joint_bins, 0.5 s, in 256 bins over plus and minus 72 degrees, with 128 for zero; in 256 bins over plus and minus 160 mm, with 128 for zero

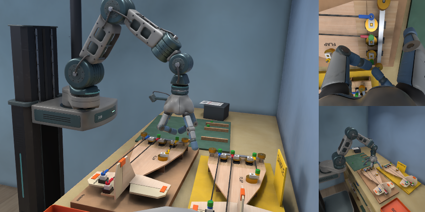R joints 47 -48 24 109 0 47 -48, 547 -114 884, 0 0 -100, 66 75 0, 6, tips 0 -13 127, 109 0 149, 0 12 127, -110 0 149. Torso joints 575. Base. Camera 848 -1127 1254, -34 91 -24, 93 35 4

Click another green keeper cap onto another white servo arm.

122 115 111 147 128 126 145 31 128 127 128 133 128 124 128 129 128 123 128 124 128 128 128 128
